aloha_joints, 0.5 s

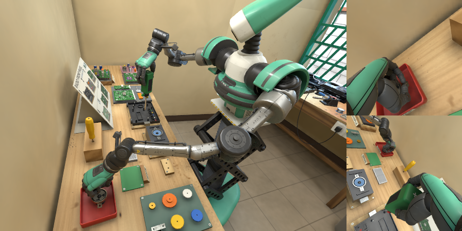R joints 56 56 -32 125 72 -86 19, 448 -163 285, 0 0 -100, 82 57 0, 36, tips 15 19 124, 23 70 125, 6 70 124, -10 43 56, -22 42 51. L joints 67 24 -66 52 44 -50 32, 695 190 29, -1 0 -100, -100 0 1, 0, tips 17 -36 106, 19 -55 108, 6 -43 74, -10 -40 66, -21 -39 59. Torso joints 266. Base. Camera 634 612 630, -34 -76 -55, -93 34 12
[1.165, 0.418, -1.146, 0.911, 0.765, -0.879, 0.566, 0.00, 0.017, -0.036, 0.106, 0.019, -0.055, 0.108, 0.006, -0.043, 0.074, -0.010, -0.040, 0.066, -0.021, -0.039, 0.059, 0.983, 0.974, -0.552, 2.181, 1.256, -1.509, 0.327, 0.37, 0.015, 0.019, 0.124, 0.023, 0.070, 0.125, 0.006, 0.070, 0.124, -0.010, 0.043, 0.056, -0.022, 0.042, 0.051, 0.266, 0.000, 0.000, 0.000]

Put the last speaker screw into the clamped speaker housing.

[1.169, 0.429, -1.142, 0.933, 0.766, -0.895, 0.569, 0.00, 0.018, -0.038, 0.106, 0.020, -0.052, 0.107, 0.006, -0.044, 0.069, -0.010, -0.041, 0.061, -0.021, -0.039, 0.056, 0.985, 0.974, -0.552, 2.181, 1.257, -1.511, 0.329, 0.22, 0.019, 0.056, 0.111, 0.022, 0.051, 0.119, 0.006, 0.054, 0.118, -0.011, 0.042, 0.056, -0.022, 0.042, 0.051, 0.266, 0.000, 0.000, 0.000]
